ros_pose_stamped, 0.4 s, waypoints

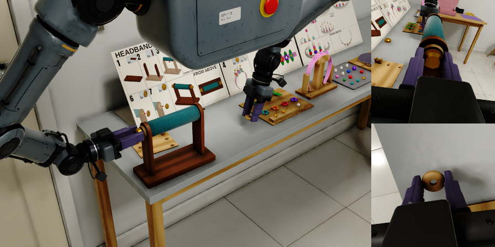R 290 -372 61, 1 30 -95, 100 -3 0, 35. L 276 79 175, -1 -100 0, -100 1 -1, 29. Base. Camera -713 545 909, 70 -45 -55, -56 -83 -3
right_pose: {position: {x: 0.2903, y: -0.3717, z: 0.0606}, orientation: {x: -0.709, y: -0.689, z: -0.109, w: 0.105}}
right_gripper: {position: 0.0346}
left_pose: {position: {x: 0.2760, y: 0.0790, z: 0.1754}, orientation: {x: 0.496, y: -0.506, z: 0.497, w: 0.501}}
left_gripper: {position: 0.0292}
base: {forward: 0.0000, left: 0.0000, turn_left: 0.000}

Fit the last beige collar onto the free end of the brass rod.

right_pose: {position: {x: 0.2835, y: -0.3149, z: 0.0983}, orientation: {x: -0.665, y: -0.652, z: -0.262, w: 0.254}}
right_gripper: {position: 0.0002}
left_pose: {position: {x: 0.2759, y: 0.0792, z: 0.1753}, orientation: {x: 0.495, y: -0.506, z: 0.497, w: 0.501}}
left_gripper: {position: 0.0000}
base: {forward: 0.0001, left: 0.0000, turn_left: 0.000}
